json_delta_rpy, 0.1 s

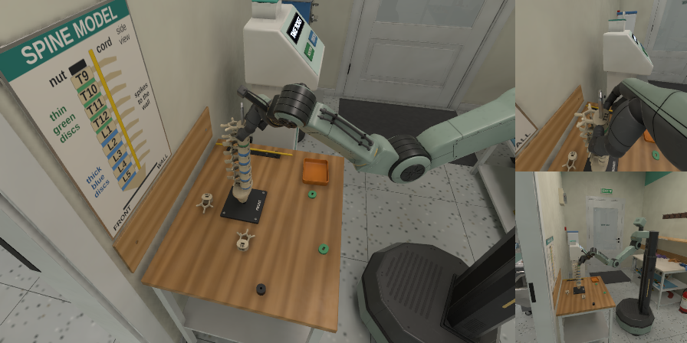R 745 388 344, 56 22 -80, 38 -92 1, 21, tips 22 29 128, 23 84 130, 8 54 76, -14 52 67. Base. Camera 319 886 825, 43 -57 -71, -80 -59 -1

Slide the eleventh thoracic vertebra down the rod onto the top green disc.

{"arm": {"position": {"x": -0.4, "y": 0.1, "z": -1.3}, "grip": 0.16, "thumb": {"thumb_x": -0.6, "thumb_y": -3.0, "thumb_z": 0.5}, "index": {"index_x": -0.5, "index_y": 3.5, "index_z": 0.5}}}
